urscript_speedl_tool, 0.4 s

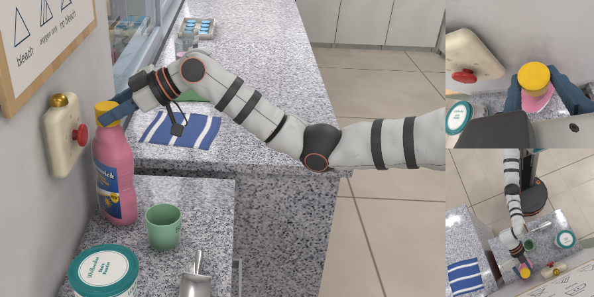R -215 432 825, -86 50 -9, -10 1 100, 48. Camera 684, 1 51 86, 100 -3 0

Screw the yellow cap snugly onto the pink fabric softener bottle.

speedl(in_tool([0.002, -0.007, -0.008, -0.02, 0.00, -0.03]), a=5)
rq_move(151)
